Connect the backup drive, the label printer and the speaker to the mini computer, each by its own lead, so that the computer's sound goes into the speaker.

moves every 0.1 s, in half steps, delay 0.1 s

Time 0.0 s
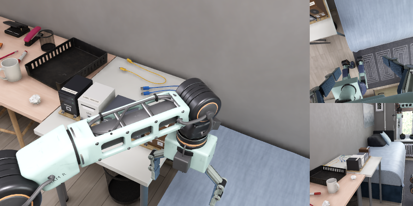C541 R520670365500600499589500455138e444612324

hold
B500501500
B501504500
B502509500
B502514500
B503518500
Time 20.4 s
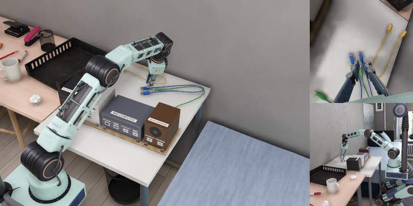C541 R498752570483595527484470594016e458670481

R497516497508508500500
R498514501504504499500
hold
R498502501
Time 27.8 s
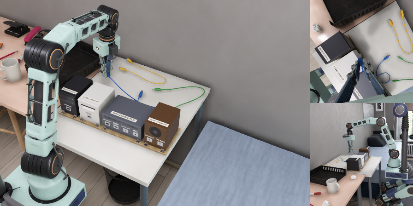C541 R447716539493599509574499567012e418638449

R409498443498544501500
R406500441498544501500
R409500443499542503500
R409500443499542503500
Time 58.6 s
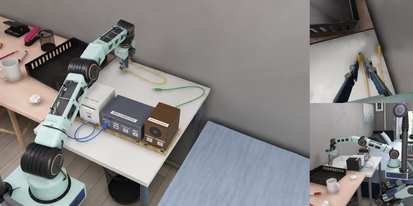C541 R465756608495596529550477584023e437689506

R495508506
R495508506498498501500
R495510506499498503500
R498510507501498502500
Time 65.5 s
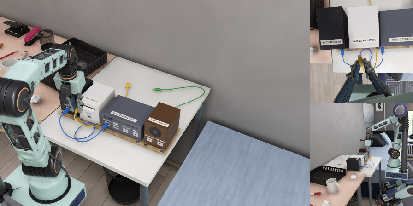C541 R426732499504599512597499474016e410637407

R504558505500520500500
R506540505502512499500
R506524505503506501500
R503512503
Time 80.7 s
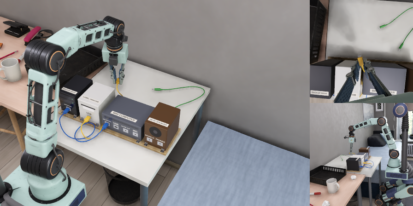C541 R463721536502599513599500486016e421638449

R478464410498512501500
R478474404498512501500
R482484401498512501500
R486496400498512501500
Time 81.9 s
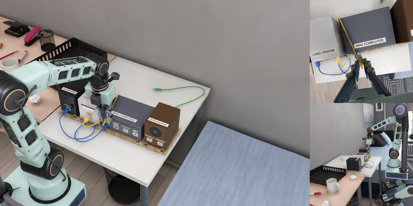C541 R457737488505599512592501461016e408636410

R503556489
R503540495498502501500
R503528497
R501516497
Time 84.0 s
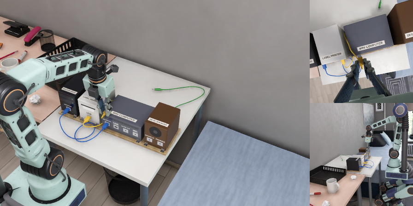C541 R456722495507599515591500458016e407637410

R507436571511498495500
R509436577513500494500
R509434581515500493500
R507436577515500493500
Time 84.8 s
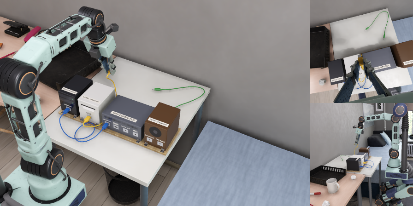C541 R459695525515594530591499458016e412635424

R510444539506500498500
R509446535506500498500
R510448531
R507452529503500497500
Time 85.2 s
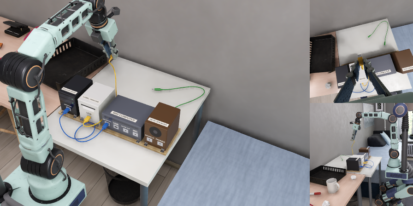C541 R460683533516593533591500458016e414635431

R506458525
R506468519504500499500
R505476515
R502484508
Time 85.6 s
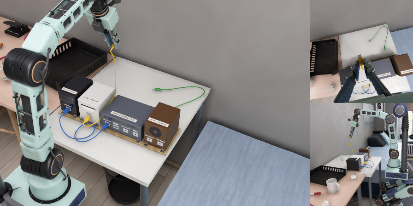C541 R461676537517592535591499458016e415635435

R501494504
hold
hold
hold
R495500483
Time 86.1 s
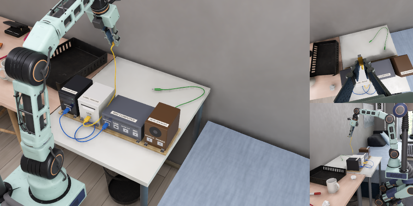C541 R462674538517592535591499458016e416635436

R489498464498500501500
R482494443496500501500
R479496431494500502500
R474498416493500504500
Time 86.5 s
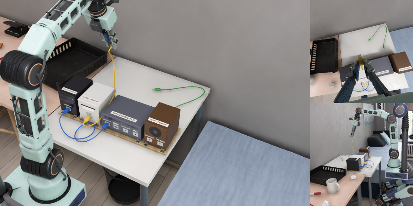C541 R460674531517592534591499458016e414635430

R471498408493500504500e484504428
R472500404493500504500
R475506405491500505500
R482520416490500503500
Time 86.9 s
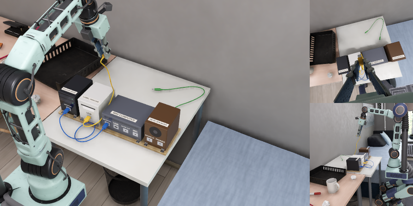C541 R454674509514594530591500458016e408636410

R489534430490500503500
R495552445491500505500
R501568458491500505500
R506584471493500504500
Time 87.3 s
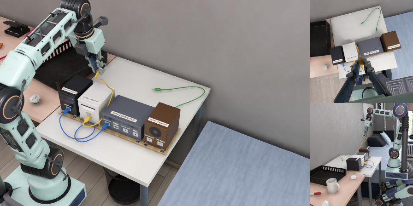C541 R452683495512596525591500458016e406639401

R507596481492500502500
R508600485492500502500
R507602483492500502500
R505600484493500504500
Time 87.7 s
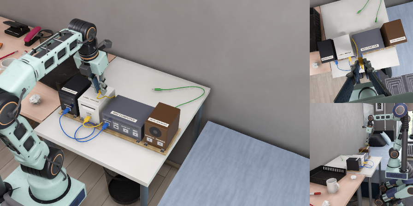C541 R453701491510598520591499458016e405639399

R505602484493500504500
R508600485494502502500
R508600485494500502500
R508594487494500502500
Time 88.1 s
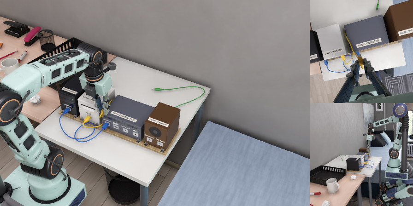C541 R455723488507599515591500458016e406638402

R507586489494500502500
R506568494496500501500
R508554498496500501500
R507534502
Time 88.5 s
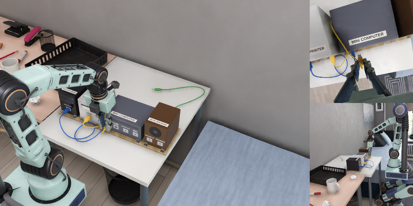C541 R457743485505599510591499458016e409636412

R506522505
R503510503
hold
hold
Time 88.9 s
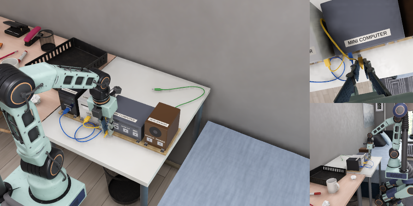C541 R458747486505599509591499458016e410635415

hold
hold
R503500501504502499500
R505500503510502497500
R508500504511500496500
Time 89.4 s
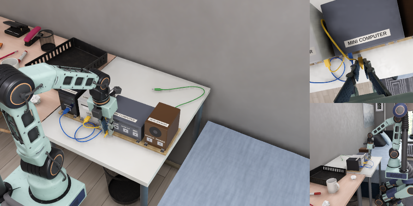C541 R458747486506599511590499457016e410636415

R509502503
R509502503
R509500503
R508500504
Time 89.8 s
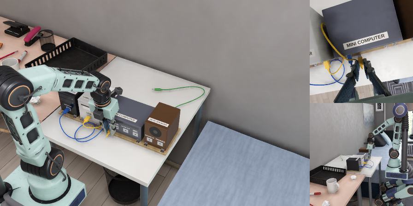C541 R460747487507599515591500458016e410636413

R508502504
R508502504
R505504503
R503504503
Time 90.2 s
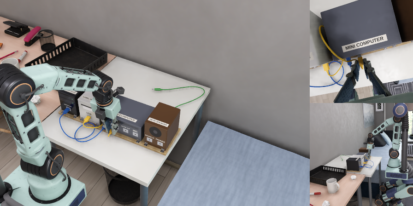C541 R462748488507599515591500458016e411635415

R503506503
R503506503
R501506504
R500500500
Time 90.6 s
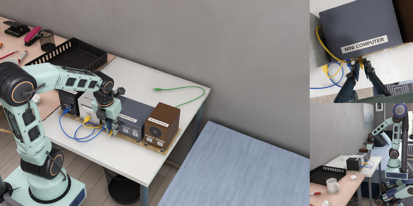C541 R462749488507599515591500458016e411635417

hold
hold
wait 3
R501500502504502501500
R503500503506502500500
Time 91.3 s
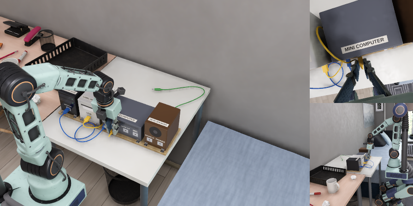C541 R462749488507599515591500458016e411635417

R504502505505500494500
R505500509501500489500
R505498511500500500500
R509496514499500511500
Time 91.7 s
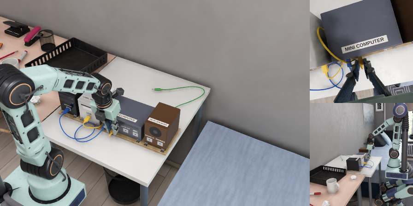C541 R462749489511598518590498457016e411635416

R509498514501500504500
R509500514504500492500
R509500516504500492500
R509500516501500497500
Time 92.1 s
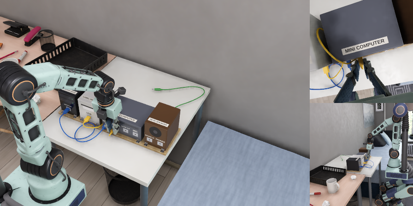C541 R462749490508598517590500457016e412635417

hold
R508500512502500499500
hold
hold
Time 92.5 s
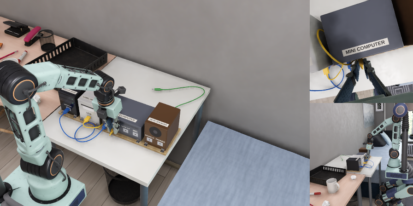C541 R463749490507598516590501457016e412635419

R503500503
R499500496
hold
R499500496
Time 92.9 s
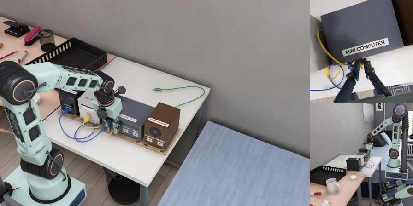C541 R463749490508598517590500457016e411635417

hold
hold
R500500500500500500500
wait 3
R499500498500500500512
hold
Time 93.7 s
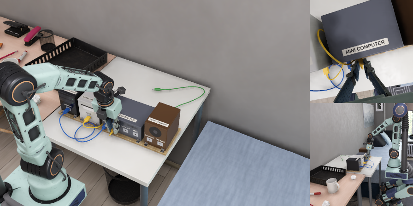C541 R463749490508598518590500457016e411635417

hold
hold
hold
hold
R498488494
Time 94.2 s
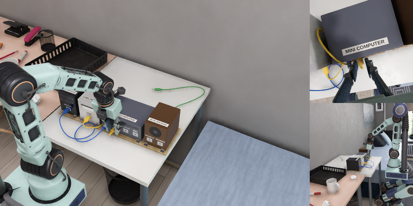C541 R462749490508598518590500457028e411635417

R494474487498498501500
R491458486500490500500
R495446489500482500500
R496430489498472501500
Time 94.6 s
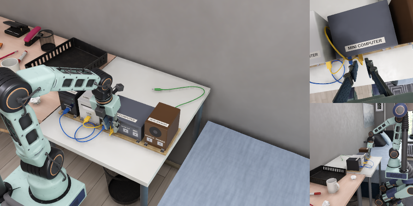C541 R461740487507598518593500464028e409637409

R498420494498460501500
R507418502500450500500
R519426515500442500500
R536444529498440501500
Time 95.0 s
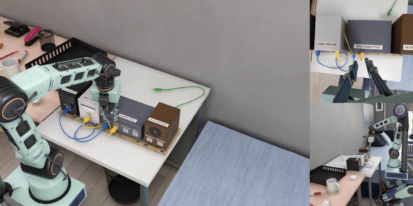C541 R463723488500598519600500498028e410637405

R550458539497438499500
R565478549497438499500
R577490558499438498500
R584500560499438498500
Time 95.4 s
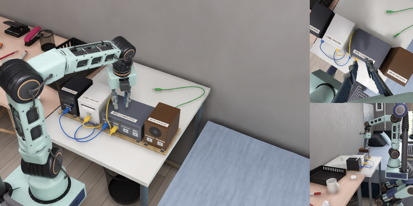C541 R476717498492598516590500543028e417635428

R586500559499438498500
R586502561499438498500
R587502563501438497500
R584500560501440497500
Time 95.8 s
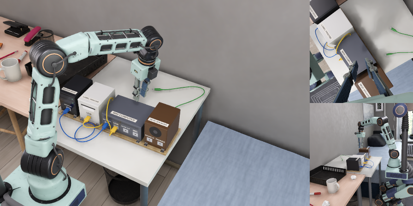C541 R491717510486599510565501576028e425639452

R584502560501438497500
R584508560501438497500
R579516557501438497500
R570530549501438497500
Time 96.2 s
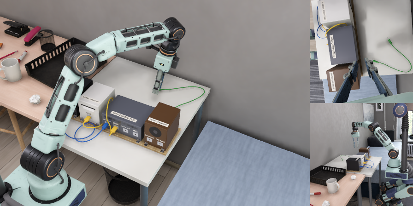C541 R511719525483599502519501598028e449659475

R559546542501440497500
R553564536502438499500
R543576531502440499500
R535582525501446497500
